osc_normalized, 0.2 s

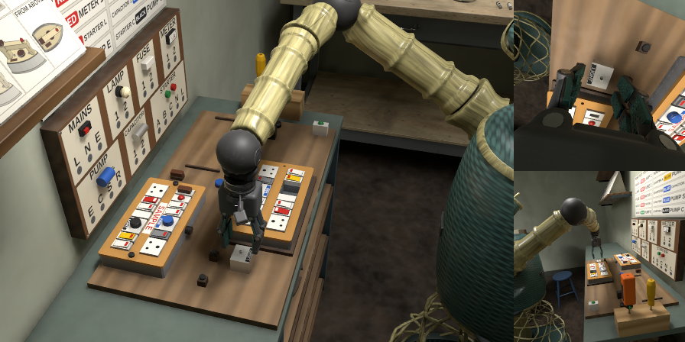R 615 191 101, 0 0 -100, 100 2 0, 56. Camera 329 1011 965, 23 -75 -62, -96 -29 -1

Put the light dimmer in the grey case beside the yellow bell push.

[0.002, -0.001, -0.057, 0.000, 0.000, 0.000, -0.01]
